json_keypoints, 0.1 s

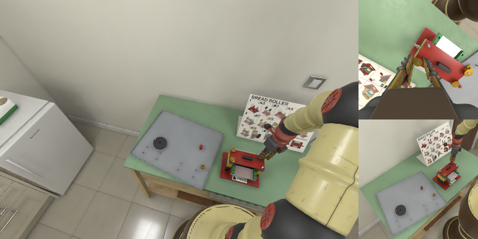R 408 -287 167, 0 0 -100, -27 96 -1, 31. Base. Camera 52 183 975, 62 -4 -79, -6 -100 0
{"arm": {"points": [407.5, -286.4, 287.2, 415.0, -311.5, 167.3, 401.0, -262.3, 167.1]}, "base": [0.0, 0.0, 0.000]}

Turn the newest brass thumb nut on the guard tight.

{"arm": {"points": [407.5, -286.3, 287.4, 415.9, -314.9, 167.6, 400.0, -259.0, 167.3]}}
